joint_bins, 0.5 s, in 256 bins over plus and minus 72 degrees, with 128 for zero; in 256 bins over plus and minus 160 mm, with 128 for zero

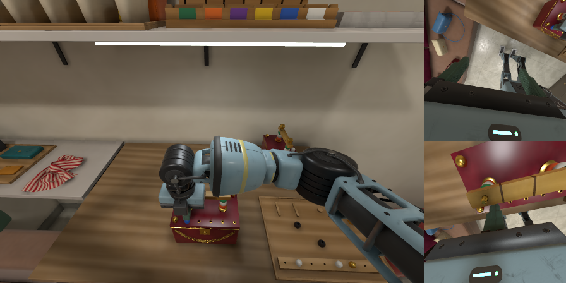R joints 94 8 -86 93 -103 92 -87, 423 33 935, -1 0 -100, -15 -99 0, 0. L joints 133 69 -75 130 -56 112 -111, 289 301 1206, 0 0 -100, 0 -100 0, 110. Torso joints 474. Base. Head -7 37. Camera 153 -10 1409, 79 -10 -60, -12 -99 0

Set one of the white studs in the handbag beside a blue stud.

131 145 132 151 133 133 132 64 128 128 128 128 128 128 128 255 128 128 128 128 128 128
